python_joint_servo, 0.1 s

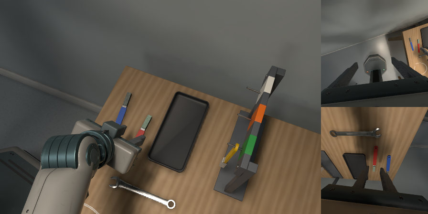R joints 103 99 -123 124 -118 47 -148, 468 -540 76, 50 4 -87, -6 100 2, 42. L joints 114 8 -83 90 -66 99 -94, 519 -60 411, 0 0 -100, 0 -100 0, 128. Torso joints 760. Camera 323 -740 732, 34 25 -91, 54 -84 -3
right.servo_j([1.796, 1.728, -2.144, 2.159, -2.061, 0.827, -2.590])
right.gripper.move(0.042)
left.servo_j([1.992, 0.146, -1.455, 1.579, -1.148, 1.732, -1.648])
left.gripper.move(0.128)
torso.move(0.760)

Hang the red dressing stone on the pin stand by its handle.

right.servo_j([1.733, 1.713, -2.131, 2.142, -2.075, 0.772, -2.639])
left.servo_j([1.990, 0.147, -1.456, 1.582, -1.150, 1.730, -1.647])
torso.move(0.761)
